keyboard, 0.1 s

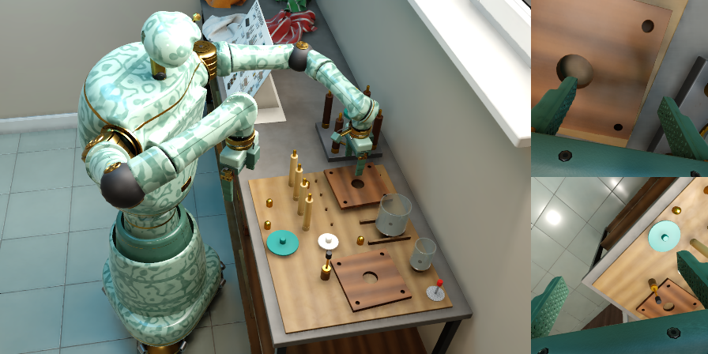R -32 975 977, 0 100 -1, 41 0 91, 110. L 318 1234 1328, 0 100 -1, -25 1 97, 82. Base. Camera 1314, 2 70 71, 100 -3 0

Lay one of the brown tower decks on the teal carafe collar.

L> f9
